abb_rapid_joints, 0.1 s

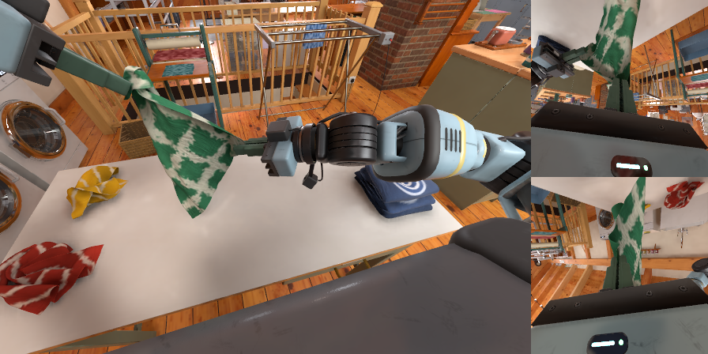R joints 98 53 -74 132 46 -34 33, 482 -47 1059, 53 78 -33, -84 53 -10, 2. L joints 127 45 -64 113 94 -79 15, 496 113 1201, 45 -50 -75, 81 57 11, 3. Torso joints 413. Base. Head -15 50. Camera 185 -20 1315, 62 -17 -77, -26 -97 0
T_ROB_R: MoveAbsJ [98.3,53.1,-74.1,132.5,45.9,-34.4,33.4], vmax, fine, tool0;
T_ROB_R: g_MoveTo 1.8;
T_ROB_L: MoveAbsJ [127.0,45.2,-64.2,113.2,94.4,-79.0,15.3], vmax, fine, tool0;
T_ROB_L: g_MoveTo 2.7;
Set_torso [413.4];
Set_base [0.0,0.0,0.0];
Set_head [-14.9,50.0];

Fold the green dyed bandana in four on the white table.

T_ROB_R: MoveAbsJ [108.0,55.1,-79.4,130.3,59.9,-35.7,23.0], vmax, fine, tool0;
T_ROB_R: g_MoveTo 0.0;
T_ROB_L: MoveAbsJ [126.4,44.7,-64.9,112.3,94.2,-79.4,11.2], vmax, fine, tool0;
T_ROB_L: g_MoveTo 5.4;
Set_base [0.0,-0.1,0.0];
